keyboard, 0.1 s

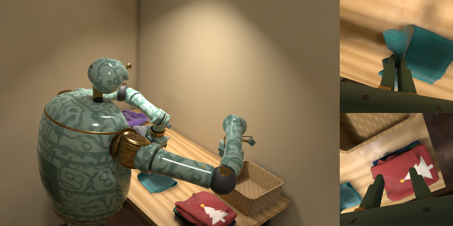R 284 822 1235, -1 100 -1, 43 0 -90, 45. L -28 918 1498, -12 98 15, 63 19 -76, 7. Base. Camera 1041, 2 42 91, 100 -6 0

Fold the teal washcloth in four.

L> d3 s3 x3
